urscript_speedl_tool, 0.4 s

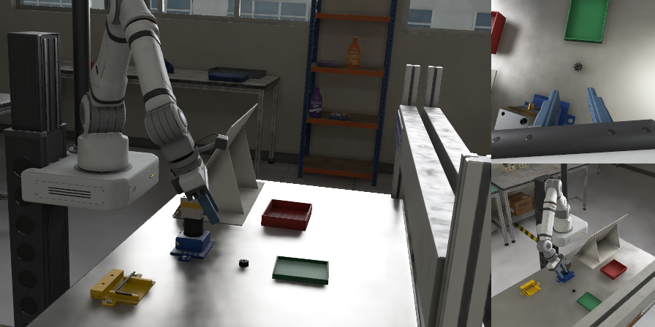R -48 423 1189, 45 88 18, 11 15 -98, 40. Base. Camera 1349, 1 25 97, 100 -5 0

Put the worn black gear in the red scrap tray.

speedl(in_tool([-0.042, 0.037, 0.102, 0.05, 0.50, -0.46]), a=5)
rq_move(163)
set_base([0.000, 0.000, 0.000])
